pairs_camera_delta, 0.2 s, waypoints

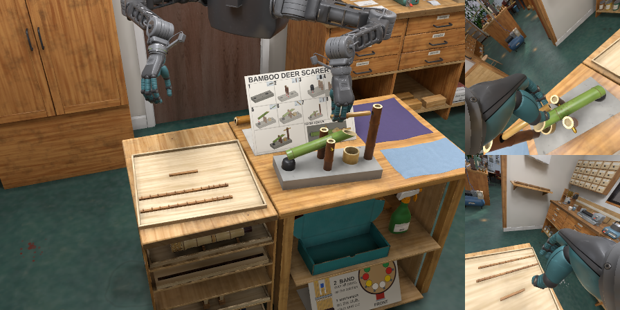R -228 -194 1556, 25 89 39, -46 46 -76, 48, tips 15 15 124, 21 78 126, 4 78 125, -13 79 121. L 344 -132 1573, 1 67 74, -15 -74 66, 11, tips 15 -34 125, 23 -61 125, 6 -60 125, -10 -43 56. Base. Camera 1786, -2 -81 -58

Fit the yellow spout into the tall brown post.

R: position x=+0 y=+0 z=+0 grip=-1 thumb thumb_x=+0 thumb_y=-1 thumb_z=+0 index index_x=+0 index_y=+0 index_z=+0 middle middle_x=+0 middle_y=+0 middle_z=+0 ring ring_x=+0 ring_y=+0 ring_z=+0 | L: position x=+4 y=+0 z=+0 grip=-11 thumb thumb_x=+1 thumb_y=-15 thumb_z=-5 index index_x=-1 index_y=+7 index_z=-2 middle middle_x=-1 middle_y=+8 middle_z=-3 ring ring_x=+0 ring_y=+0 ring_z=+0 | base forward=+0 left=+0 turn_left=+0.0
